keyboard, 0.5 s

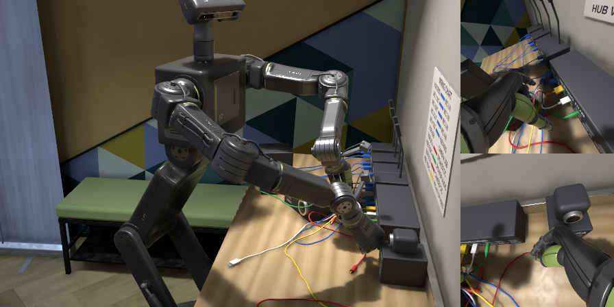R 370 740 1302, 3 72 70, 80 40 -45, 0, tips 10 46 123, 21 48 123, 7 44 68, -10 41 61, -22 40 55. L 369 688 1498, 32 95 -5, -20 2 -98, 67, tips 16 9 124, 15 -103 124, 6 -43 75, -10 -40 66, -21 -39 59. Base. Camera 794, 0 35 94, 100 0 0

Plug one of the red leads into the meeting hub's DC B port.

R> a15 r20 s12 k4 e4 L> a1 f1 s4 i1 j1 x12 thumb 0 -13 1 index 0 14 1
